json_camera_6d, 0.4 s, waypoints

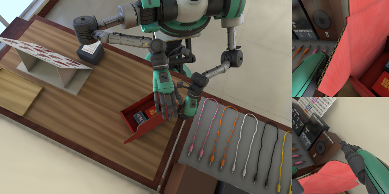R 85 16 726, 4 68 73, 16 72 -68, 28, tips 55 104 74, 26 141 100, 4 153 102, -17 144 97, -40 123 85. L 162 89 918, -44 36 82, -16 -93 33, 0, tips 15 -44 123, 22 -51 126, 4 -50 125, -13 -51 121, -28 -52 109. Base. Camera 975, 3 -33 -94
{"right": {"position": [0.085, 0.016, 0.726], "rotation": [0.987, -0.140, 0.083, 0.159, 0.719, -0.676], "gripper": 0.028, "thumb": [0.055, 0.104, 0.074], "index": [0.026, 0.141, 0.100], "middle": [0.004, 0.153, 0.102], "ring": [-0.017, 0.144, 0.097], "little": [-0.040, 0.123, 0.085]}, "left": {"position": [0.162, 0.089, 0.918], "rotation": [-0.885, -0.014, -0.465, -0.158, -0.931, 0.329], "gripper": 0.000, "thumb": [0.015, -0.044, 0.123], "index": [0.022, -0.051, 0.126], "middle": [0.004, -0.050, 0.125], "ring": [-0.013, -0.051, 0.121], "little": [-0.028, -0.052, 0.109]}, "base": [0.000, 0.000, 0.000]}

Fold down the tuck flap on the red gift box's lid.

{"right": {"position": [0.088, 0.025, 0.723], "rotation": [0.987, -0.139, 0.082, 0.161, 0.787, -0.596], "gripper": 0.027, "thumb": [0.055, 0.104, 0.074], "index": [0.026, 0.141, 0.099], "middle": [0.004, 0.153, 0.102], "ring": [-0.017, 0.144, 0.097], "little": [-0.040, 0.122, 0.086]}, "left": {"position": [0.162, 0.090, 0.918], "rotation": [-0.885, -0.014, -0.465, -0.158, -0.931, 0.329], "gripper": 0.000, "thumb": [0.017, -0.054, 0.120], "index": [0.020, -0.044, 0.123], "middle": [0.005, -0.047, 0.124], "ring": [-0.013, -0.051, 0.121], "little": [-0.028, -0.053, 0.109]}, "base": [0.000, 0.000, 0.000]}
